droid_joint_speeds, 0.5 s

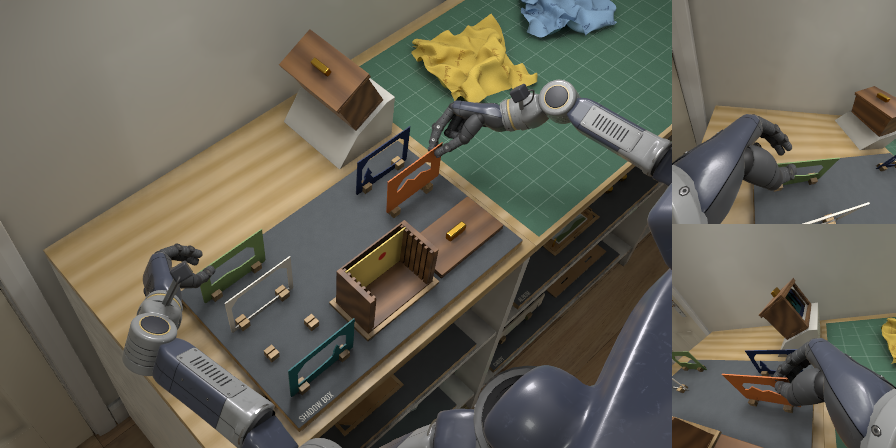R joints 65 53 -78 70 104 -45 0, 595 -249 929, 9 78 -62, 100 -8 3, 0, tips 14 41 124, 23 53 125, 4 53 125, -10 38 58, -22 42 51. L joints 39 54 -44 44 91 -56 -7, 682 240 938, 7 -79 -60, -100 -6 -3, 20, tips 15 -29 125, 23 -64 125, 7 -65 125, -10 -40 66, -22 -39 59. Torso joints 610. Base. Camera 2 566 2047, 43 -40 -81, -68 -74 1

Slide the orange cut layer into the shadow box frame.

[0.08, 0.36, -0.02, 0.45, -0.06, -0.02, 0.66, 1.00, 0.000, 0.000, 0.000, 0.000, 0.000, 0.000, 0.000, 0.000, 0.000, 0.000, 0.000, 0.000, 0.000, 0.000, 0.000, 0.00, 0.00, 0.00, -0.01, 0.00, 0.00, 0.00, 0.79, 0.000, 0.000, 0.000, 0.000, 0.000, 0.000, 0.000, 0.000, 0.000, 0.000, 0.000, 0.000, 0.000, 0.000, 0.000, 0.001, 0.000, 0.000, 0.000]
